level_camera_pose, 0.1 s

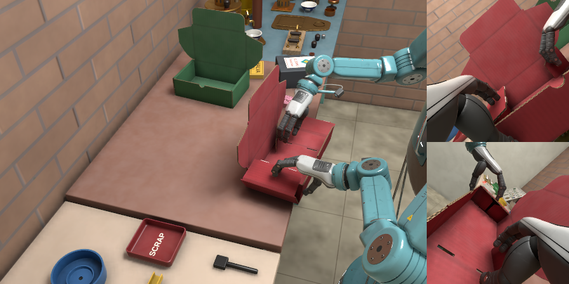R 192 807 996, -22 96 -17, -60 -27 -75, 50, tips 15 14 124, 21 79 126, 5 79 125. L 167 786 779, -43 86 30, 78 51 -35, 77, tips 15 0 124, 21 -91 125, 4 -93 125. Base. Camera 849, -3 64 77, 100 5 0
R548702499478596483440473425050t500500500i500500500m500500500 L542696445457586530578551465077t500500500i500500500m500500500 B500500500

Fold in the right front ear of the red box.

R545702499478596483440473425050i500500499 L543700444461588527580547463062t500499500i499510501m500518499
